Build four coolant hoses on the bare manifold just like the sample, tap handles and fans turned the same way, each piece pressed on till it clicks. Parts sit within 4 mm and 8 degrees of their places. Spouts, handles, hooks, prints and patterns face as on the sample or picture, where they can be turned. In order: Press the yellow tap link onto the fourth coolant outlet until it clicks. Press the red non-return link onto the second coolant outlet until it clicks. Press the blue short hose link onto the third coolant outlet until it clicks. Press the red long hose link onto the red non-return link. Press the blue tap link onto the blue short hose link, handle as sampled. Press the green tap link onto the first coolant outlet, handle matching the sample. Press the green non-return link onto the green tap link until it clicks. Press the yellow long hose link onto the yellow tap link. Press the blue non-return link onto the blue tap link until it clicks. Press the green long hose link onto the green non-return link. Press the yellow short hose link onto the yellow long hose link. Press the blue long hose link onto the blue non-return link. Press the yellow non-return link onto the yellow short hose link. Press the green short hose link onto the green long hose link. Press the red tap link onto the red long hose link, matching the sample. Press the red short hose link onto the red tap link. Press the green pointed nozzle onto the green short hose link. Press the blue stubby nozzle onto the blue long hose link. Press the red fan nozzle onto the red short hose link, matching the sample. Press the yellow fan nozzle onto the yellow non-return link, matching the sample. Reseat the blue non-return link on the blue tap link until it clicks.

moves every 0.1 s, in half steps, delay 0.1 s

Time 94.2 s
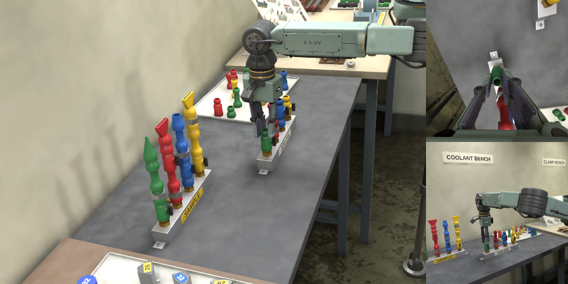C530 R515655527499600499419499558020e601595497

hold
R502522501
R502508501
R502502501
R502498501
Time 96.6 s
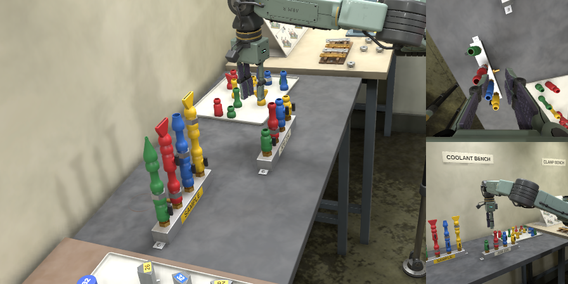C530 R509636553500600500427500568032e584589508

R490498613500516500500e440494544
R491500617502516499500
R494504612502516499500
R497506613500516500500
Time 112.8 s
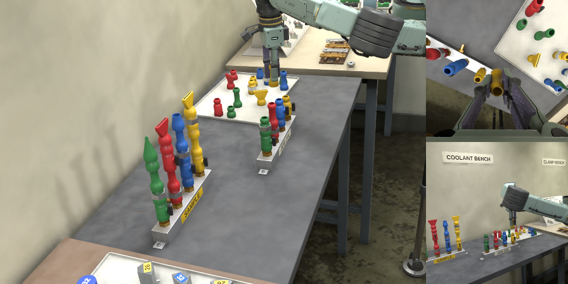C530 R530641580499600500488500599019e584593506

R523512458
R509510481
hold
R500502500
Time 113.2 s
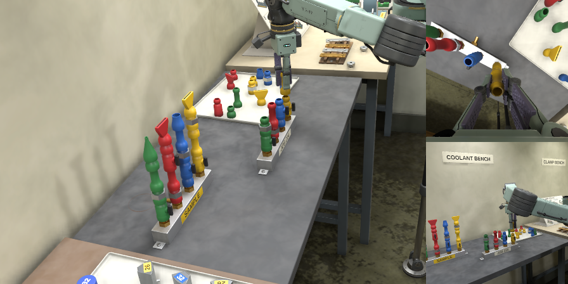C530 R534643573500600500488500599019e589595502

hold
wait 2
R500506500
R501514502
R501522502501500502500
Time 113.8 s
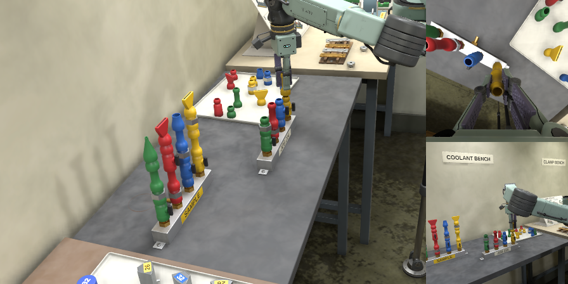C530 R534644573500600500488500599019e589596502

R500524500
R500526500
R500526500
R500526500
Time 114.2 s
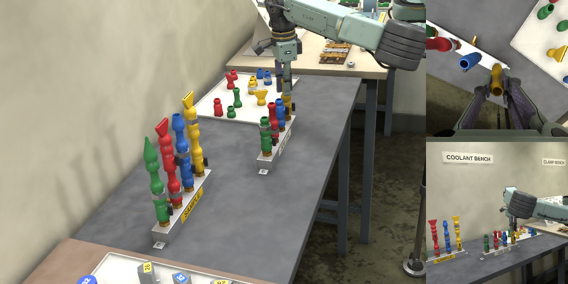C530 R534648573499600500488500599019e589598501

R500534500
R500538500
R500538500
hold
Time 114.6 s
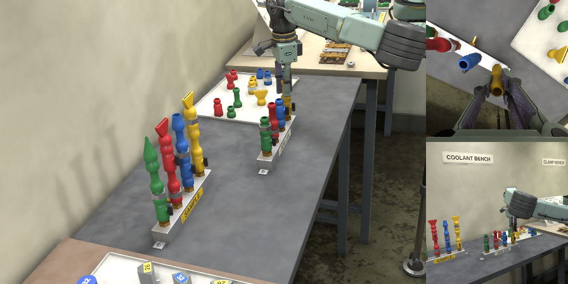C530 R534649573498600500488500599019e589598501

hold
R502522499
R502508499
R502502501
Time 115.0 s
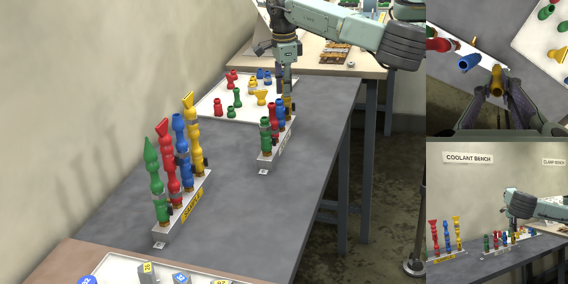C530 R534649573498600500488500599019e589598501

R502498501
R500496500
hold
hold
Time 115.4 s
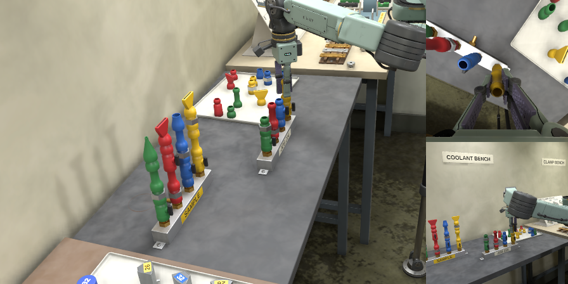C530 R534649573499600500488500599019e589598501

R501496502500500500513
hold
hold
hold
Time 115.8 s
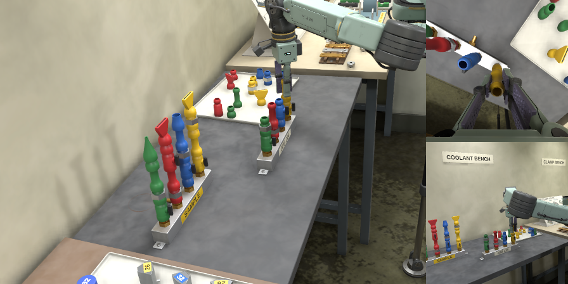C530 R534648573499600500488500599027e589597502

hold
hold
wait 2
R500488500
R500472500
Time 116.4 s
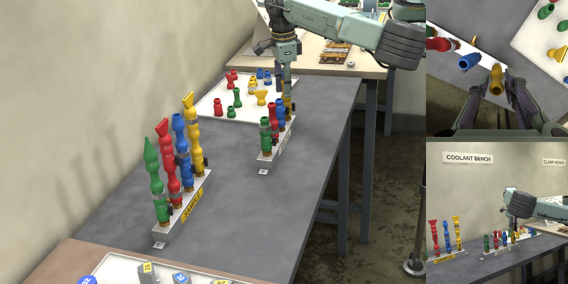C530 R534648573499600500488500599032e589597502

R500444500
R501424502
R499422513
R499440527
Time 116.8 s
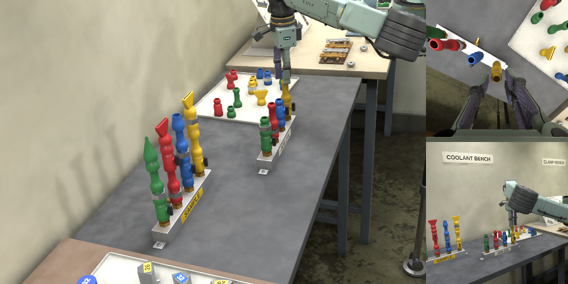C530 R534634574499600500488500599032e589590504

R495472557e457478533
R492496583e440480544
R492516604
R492524610e418498563
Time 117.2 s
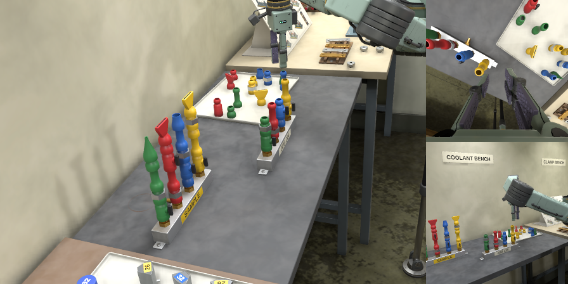C530 R533631590500600500488500599032e578585513

R490528613e409520567
R489532609502500499500e416518571
R491534607
R493534606e429516580
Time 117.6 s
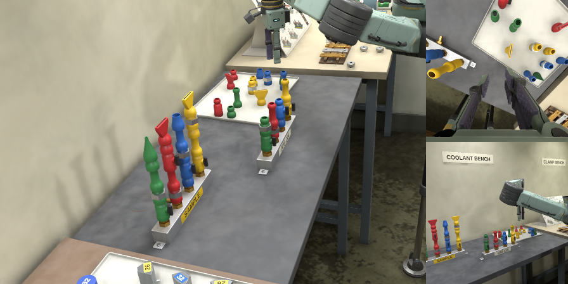C530 R531638613500600500488500599032e561587528

R493536606e428536583
R491540608e436532589
R491542607e449520591
R492544604
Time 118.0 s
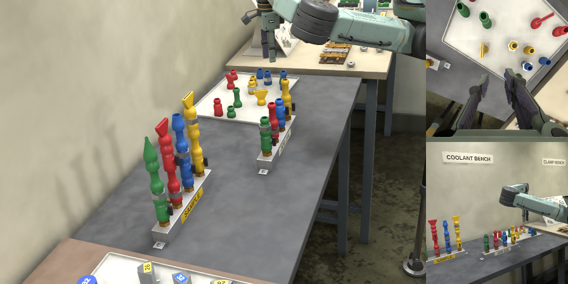C530 R529646635500600500489501599032e547593548

R492548596
R492548588
R494544566
R496534538
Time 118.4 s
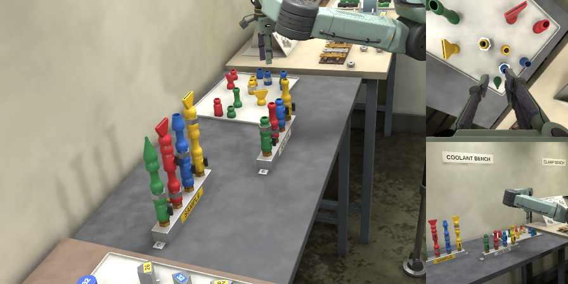C530 R528655653500600499489501599032e541596564

R496520516
R499508504
hold
hold
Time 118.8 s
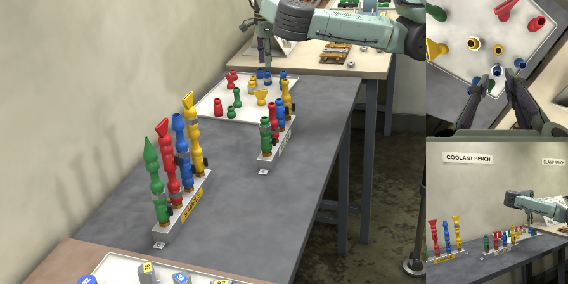C530 R528658656500600500488500599032e541597566

hold
R498514499
R498528499499500498500
R498540501
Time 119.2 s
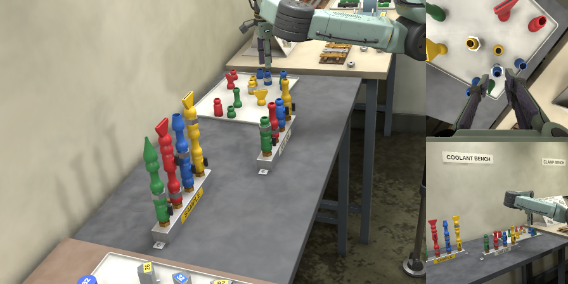C530 R528661655500600500488500599032e540599566

R500542500
R500534500
R500522500500500500468
R500512500
